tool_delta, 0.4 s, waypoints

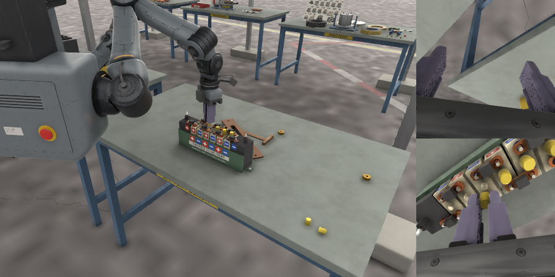R 7 507 975, 0 100 0, 49 0 -87, 13. L -383 476 1447, 2 93 36, -100 0 5, 94. Base. Camera 660, 0 52 85, 100 -1 0

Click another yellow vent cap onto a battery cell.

R507500508500499500487 L500500500 B500500500
